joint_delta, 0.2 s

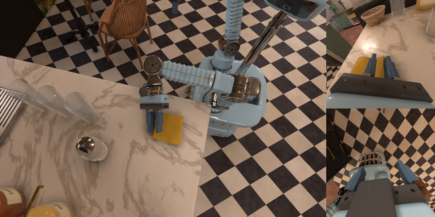R joints -21 8 2 74 -19 105 19, 425 -202 889, 0 0 -100, 0 -100 0, 94. L joints 4 -2 4 87 -86 105 -119, 344 538 963, -25 88 -41, 89 4 -46, 26. Torso joints 235. Camera 275 695 1581, 9 -36 -93, -97 -25 0

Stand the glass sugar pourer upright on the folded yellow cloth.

L486503514477503513531504
